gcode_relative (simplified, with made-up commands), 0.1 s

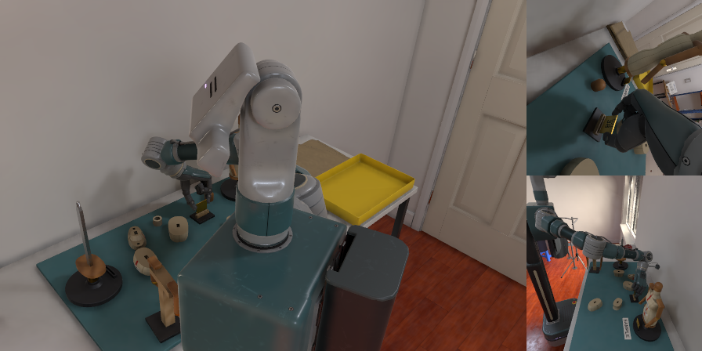R 480 -526 66, -33 11 -94, -33 -94 1, 21, tips 15 21 124, 15 71 125, 6 44 67, -10 41 60, -21 40 54. Base. Camera -131 436 891, 33 -78 -54, -90 -42 5

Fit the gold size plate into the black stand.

G91 G1 X0.3 Y0.5 Z5.1 A-0.2 B-0.1 C5.3 S6.3
M100 (ring) 0.1 0.6 -1.4
M100 (little) -0.3 0.6 -1.1
